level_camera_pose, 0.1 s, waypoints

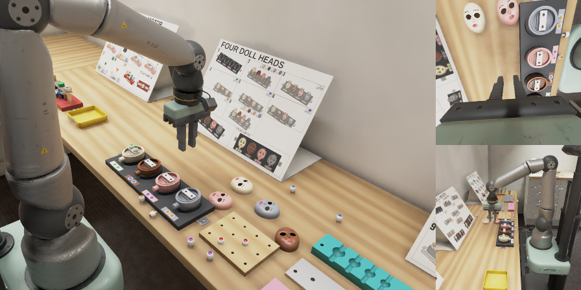R -55 464 770, -1 100 0, -73 0 -68, 21. Base. Camera 558, 3 52 86, 100 -5 0
R486616443499600500427500432021 B500500500

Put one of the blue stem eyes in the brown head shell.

R507616439499600499426499433021
